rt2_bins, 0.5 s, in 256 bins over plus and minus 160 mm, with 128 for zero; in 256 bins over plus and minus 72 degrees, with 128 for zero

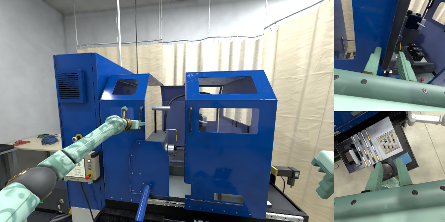R 486 -268 704, 41 0 -91, 0 -100 -1, 28. L 717 437 782, 98 -3 -17, -4 -100 0, 34. Base. Head 20 6. Camera 109 32 937, 93 34 -10, 34 -94 0

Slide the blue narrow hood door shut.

0 128 128 128 128 128 128 190 133 128 128 128 128 128 255 128 128 128 128 128
